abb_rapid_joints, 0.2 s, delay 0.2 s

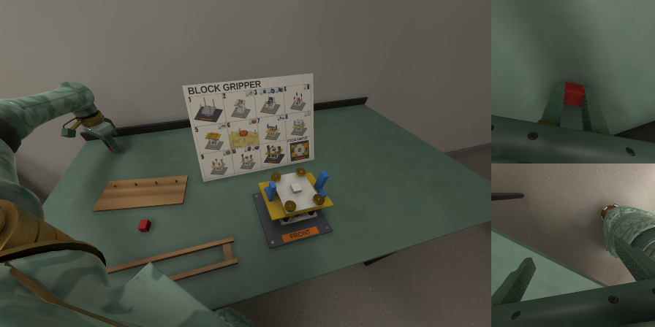R joints 111 78 -74 125 158 -138 15, 387 -350 198, 1 0 -100, -100 5 -1, 110. L joints 100 83 -103 47 129 -93 -7, 371 743 17, 0 0 -100, -3 100 0, 23. Torso joints 231. Base. Head 29 46. Camera 184 39 446, 61 33 -72, 48 -88 0
T_ROB_R: MoveAbsJ [110.6,78.0,-74.0,125.5,157.6,-137.7,15.2], vmax, fine, tool0;
T_ROB_R: g_MoveTo 110.0;
T_ROB_L: MoveAbsJ [99.9,83.4,-103.1,47.4,128.5,-93.4,-7.2], vmax, fine, tool0;
T_ROB_L: g_MoveTo 22.9;
Set_torso [231.3];
Set_base [0.0,0.0,0.0];
Set_head [28.6,45.8];

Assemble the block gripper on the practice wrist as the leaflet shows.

T_ROB_R: MoveAbsJ [110.6,78.1,-74.0,125.5,157.6,-137.7,15.1], vmax, fine, tool0;
T_ROB_L: MoveAbsJ [105.1,86.7,-99.3,54.1,125.7,-101.7,-0.8], vmax, fine, tool0;
T_ROB_L: g_MoveTo 0.0;
Set_base [0.1,0.1,0.0];
Set_head [28.5,45.8];
